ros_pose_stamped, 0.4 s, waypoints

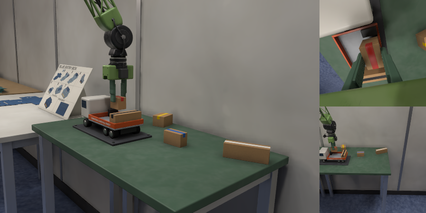R 732 140 116, 0 0 -100, 91 42 0, 36. Base. Camera 563 -960 313, 29 94 -19, 96 -29 3
pose: {position: {x: 0.7319, y: 0.1400, z: 0.1165}, orientation: {x: 0.538, y: 0.843, z: 0.000, w: 0.000}}
gripper: {position: 0.0356}
base: {forward: 0.0000, left: 0.0000, turn_left: 0.000}

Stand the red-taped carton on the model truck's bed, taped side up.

pose: {position: {x: 0.7301, y: 0.1392, z: 0.1020}, orientation: {x: 0.538, y: 0.843, z: 0.000, w: 0.000}}
gripper: {position: 0.0258}
